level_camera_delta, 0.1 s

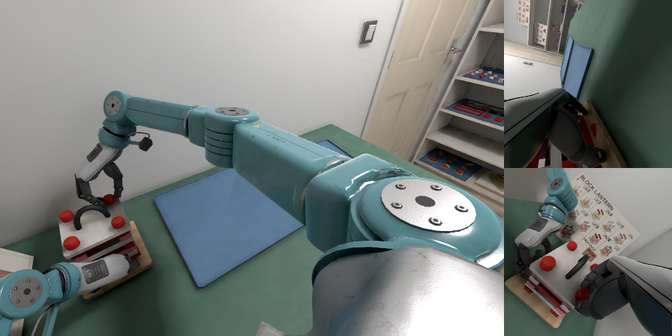R -352 415 431, 0 100 0, -79 -1 -62, 22, tips 15 29 124, 24 66 125, 6 66 125. L -313 536 298, -29 86 42, -81 1 -58, 47, tips 11 -4 123, 13 -89 125, 6 -43 73. Base. Head -59 37. Camera 559, 0 60 80, 100 0 0

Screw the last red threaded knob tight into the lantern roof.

R499501500500508499482t501513496i499495499m500496498 L500509497498500500498t505499501i503502500m500500499 B500500500 E501500
